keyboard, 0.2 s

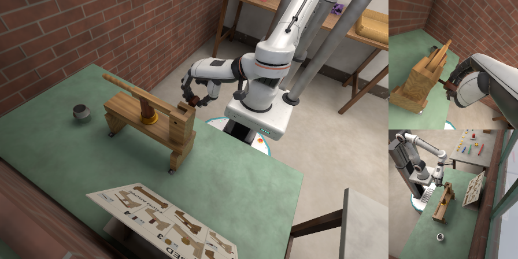R 57 481 486, -15 98 9, -84 -17 51, 21, tips 22 47 175, 33 89 177, 9 89 177, -15 61 79, -31 59 72. Base. Camera 757, 9 80 59, 99 -11 0

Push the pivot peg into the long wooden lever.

> a2 s4 x14
